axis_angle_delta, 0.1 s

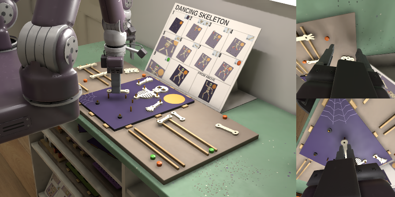R 372 39 63, 0 0 -100, 59 81 0, 12. L 560 288 58, -1 0 -100, 94 -34 -1, 71. Base. Camera -231 -925 610, 54 71 -46, 80 -60 2

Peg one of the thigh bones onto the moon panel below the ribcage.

right position: 0.0 0.3 -0.1; rotation: 0.18 0.04 0.98 0.9; gripper: 0.0
left position: 0.0 0.0 0.0
base: 0.0 0.0 0.0
